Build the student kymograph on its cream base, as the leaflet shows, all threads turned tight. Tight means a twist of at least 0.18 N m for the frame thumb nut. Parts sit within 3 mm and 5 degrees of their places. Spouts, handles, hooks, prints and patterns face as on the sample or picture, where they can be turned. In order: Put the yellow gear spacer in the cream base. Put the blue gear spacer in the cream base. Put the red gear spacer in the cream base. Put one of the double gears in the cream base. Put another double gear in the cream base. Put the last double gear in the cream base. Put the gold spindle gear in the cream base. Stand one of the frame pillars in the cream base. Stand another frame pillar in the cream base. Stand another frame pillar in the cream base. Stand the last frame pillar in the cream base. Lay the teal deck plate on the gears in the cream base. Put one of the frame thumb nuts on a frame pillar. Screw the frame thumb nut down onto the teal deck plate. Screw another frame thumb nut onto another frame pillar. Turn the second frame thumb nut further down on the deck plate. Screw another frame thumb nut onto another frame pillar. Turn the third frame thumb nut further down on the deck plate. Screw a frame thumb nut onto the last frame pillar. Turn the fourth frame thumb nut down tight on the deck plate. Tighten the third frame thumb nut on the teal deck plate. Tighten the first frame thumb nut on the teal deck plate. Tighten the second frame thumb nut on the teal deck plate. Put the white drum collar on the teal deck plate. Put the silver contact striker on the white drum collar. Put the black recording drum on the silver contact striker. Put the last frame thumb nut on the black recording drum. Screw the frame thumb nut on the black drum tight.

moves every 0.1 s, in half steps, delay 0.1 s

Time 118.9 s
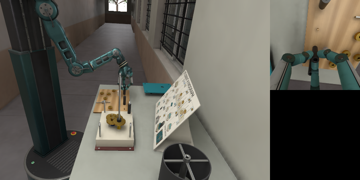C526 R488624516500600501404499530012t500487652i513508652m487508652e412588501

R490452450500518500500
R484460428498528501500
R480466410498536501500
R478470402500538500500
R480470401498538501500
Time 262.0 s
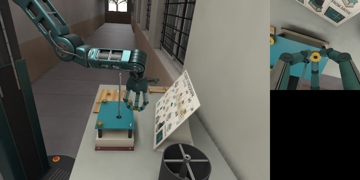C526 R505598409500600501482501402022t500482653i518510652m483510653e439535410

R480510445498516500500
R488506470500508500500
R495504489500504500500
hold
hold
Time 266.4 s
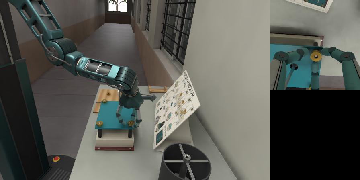C526 R500610400500600501467501406038t500472652i524514652m478513652e433539406

R475500515
R464500480i496498499
R473504457i492495498
R497502449i489494497
R528500458
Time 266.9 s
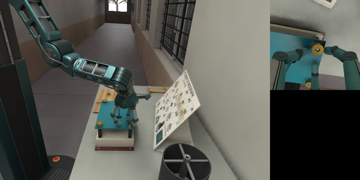C526 R495610398500600501471501404041t500471652i526515653m476514653e430541406

R548500478i499500500
R559498497498502499500i502501501
R550500518t500509498
R522502540
R496500549t500501500
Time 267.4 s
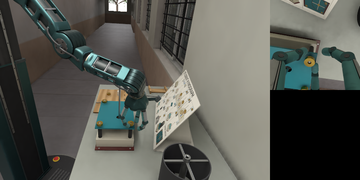C526 R506610398499600500471500404043t500473652i524514653m470517654e443531402

R469500549
R457500534m508495498
R453502502
R458502472m501499500
R469504450i493496498
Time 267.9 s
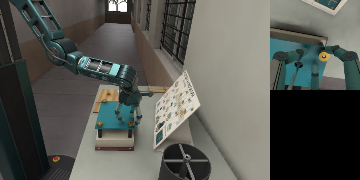C526 R499610403501600500472500404045t500472653i532519654m476514652e432540407

R492504444i490494497
R527498458
R546500480i499499500
R560498499
R552500518t500509498
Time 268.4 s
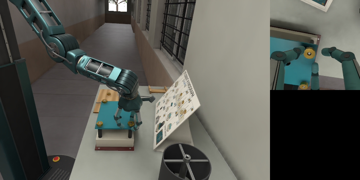C526 R503610395500600501471501404041t500468654i524514652m476514653e440532401

R524502537
R496500549t500501500
R469500549t500499500
R456500536m508495498
R453502504
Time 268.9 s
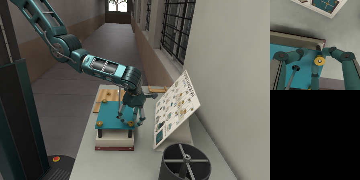C526 R502610404500600501471501404040t500472653i524514653m474515653e438535406

R458504472i498499499m501499499
R469506450i492496498
R490502445i490494497m499501500
R527498458
R546500480i499499500
